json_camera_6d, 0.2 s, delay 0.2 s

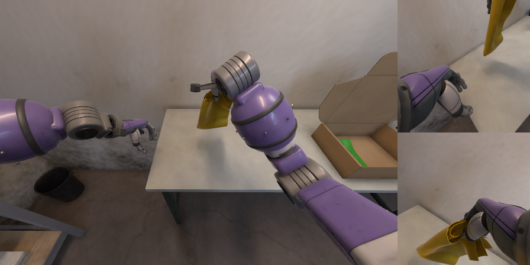R 59 -128 502, 0 41 91, 0 -91 41, 0, tips 14 37 125, 25 48 125, 6 51 127, -10 43 56. L -184 41 520, 20 72 66, -25 69 -67, 44, tips 15 -18 124, 23 -76 125, 6 -77 125, -10 -40 66. Base. Head 0 46. Camera 1385, 0 -70 -72
{"right": {"position": [0.059, -0.128, 0.502], "rotation": [-1.000, 0.000, 0.003, 0.001, -0.912, 0.409], "gripper": 0.000, "thumb": [0.014, 0.037, 0.125], "index": [0.025, 0.048, 0.125], "middle": [0.006, 0.051, 0.127], "ring": [-0.010, 0.043, 0.056]}, "left": {"position": [-0.184, 0.041, 0.520], "rotation": [0.946, 0.032, -0.324, -0.254, 0.694, -0.673], "gripper": 0.044, "thumb": [0.015, -0.018, 0.124], "index": [0.023, -0.076, 0.125], "middle": [0.006, -0.077, 0.125], "ring": [-0.010, -0.040, 0.066]}, "base": [0.000, 0.000, 0.000], "head": [-0.001, 0.802]}

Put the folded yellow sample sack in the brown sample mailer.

{"right": {"position": [0.060, -0.128, 0.503], "rotation": [-1.000, 0.000, 0.002, 0.001, -0.912, 0.409], "gripper": 0.000, "thumb": [0.017, 0.058, 0.117], "index": [0.021, 0.039, 0.121], "middle": [0.005, 0.040, 0.121], "ring": [-0.010, 0.043, 0.056]}, "left": {"position": [-0.183, 0.041, 0.520], "rotation": [0.946, 0.032, -0.323, -0.254, 0.694, -0.673], "gripper": 0.044, "thumb": [0.015, -0.018, 0.124], "index": [0.023, -0.076, 0.125], "middle": [0.006, -0.076, 0.125], "ring": [-0.010, -0.040, 0.066]}, "base": [0.000, -0.026, -0.001], "head": [-0.001, 0.802]}
